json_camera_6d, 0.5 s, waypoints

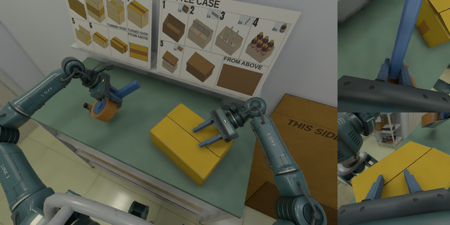R 110 88 614, -83 49 28, -27 -78 56, 50. L -210 -63 724, 53 42 74, 14 82 -56, 22. Base. Camera 679, -1 -57 -82
{"right": {"position": [0.110, 0.088, 0.614], "rotation": [-0.489, -0.385, -0.782, -0.275, -0.783, 0.558], "gripper": 0.050}, "left": {"position": [-0.210, -0.063, 0.724], "rotation": [0.840, -0.396, -0.371, 0.136, 0.816, -0.562], "gripper": 0.022}, "base": [0.000, 0.000, 0.000]}

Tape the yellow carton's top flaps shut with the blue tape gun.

{"right": {"position": [0.110, 0.090, 0.617], "rotation": [-0.495, -0.387, -0.778, -0.274, -0.781, 0.562], "gripper": 0.050}, "left": {"position": [-0.154, -0.099, 0.660], "rotation": [0.452, -0.740, -0.498, 0.521, 0.672, -0.526], "gripper": 0.009}, "base": [0.000, 0.000, 0.000]}
